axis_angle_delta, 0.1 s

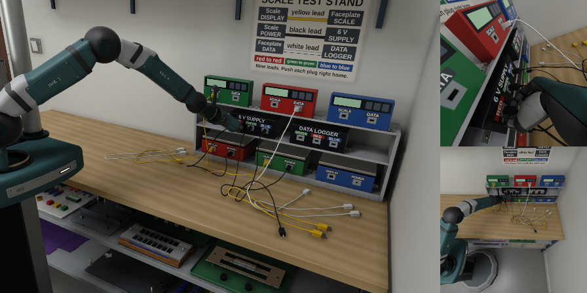R 435 685 185, -17 89 -43, 92 -2 -39, 12, tips 16 28 124, 16 66 125, 7 45 64. Base. Camera 898 -456 584, -39 84 -37, 90 44 5

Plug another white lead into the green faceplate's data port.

position: 0.1 -1.1 0.4; rotation: 0.05 0.00 -1.00 0.2; gripper: 1.7; thumb: -0.1 -0.4 0.1; index: -0.1 0.4 0.0; middle: 0.0 -0.1 0.6
base: 0.0 0.0 0.0
